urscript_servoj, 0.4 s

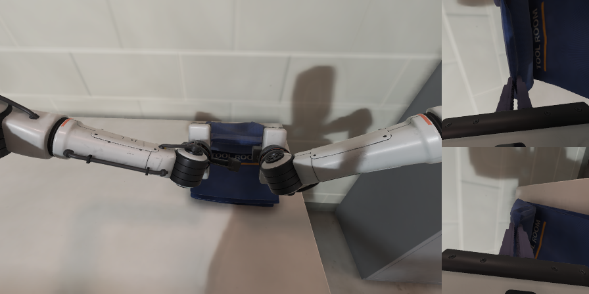R joints 102 17 -127 104 -157 68 30, 629 -74 177, 88 1 -47, -47 0 -88, 7. L joints 91 27 -114 106 17 -73 17, 626 97 177, 88 1 -47, -47 -1 -88, 8. Torso joints 398. Base. Head 6 42. Camera 153 9 574, 74 8 -67, 10 -99 0
servoj([1.7717, 0.2933, -2.2248, 1.8151, -2.7400, 1.1898, 0.5173]) # right
rq_move(241) # right
servoj([1.5799, 0.4636, -1.9882, 1.8568, 0.2967, -1.2678, 0.3006]) # left
rq_move(239) # left
set_torso([0.398])
set_base([0.000, 0.000, 0.0000])
set_head([0.1042, 0.7317])

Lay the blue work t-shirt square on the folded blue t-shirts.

servoj([1.7243, 0.2910, -2.2447, 1.8724, -2.7690, 1.2455, 0.5621]) # right
rq_move(243) # right
servoj([1.5402, 0.4596, -2.0310, 1.9113, 0.2612, -1.3147, 0.3575]) # left
rq_move(247) # left
